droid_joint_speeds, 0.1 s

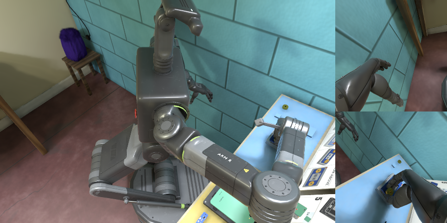R joints 118 53 -120 115 100 -36 -7, 458 -142 846, 0 0 -100, 47 88 -1, 16, tips 14 29 124, 24 60 125, 6 62 126, -10 40 64, -21 40 58. L joints 46 84 -112 131 -27 -51 110, 238 325 611, 0 0 -100, -100 0 0, 96, tips 15 12 123, 21 -106 124, 4 -106 125, -13 -107 122, -28 -104 102. Torso joints 195. Base. Camera 51 -672 1688, -1 66 -75, 99 -8 -9

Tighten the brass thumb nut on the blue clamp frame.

[-0.20, 0.03, 0.24, 0.35, -1.55, -0.46, 2.35, 0.99, -0.009, -0.038, 0.027, -0.004, 0.024, 0.011, -0.003, 0.007, 0.011, 0.000, 0.006, -0.017, -0.006, 0.006, -0.011, -0.18, -0.03, 0.16, -0.04, 0.00, 0.01, 0.00, 0.00, 0.000, 0.000, 0.000, 0.000, 0.000, 0.000, 0.000, 0.000, 0.000, 0.000, 0.000, 0.000, 0.000, 0.000, 0.000, 0.011, 0.000, 0.000, 0.00]
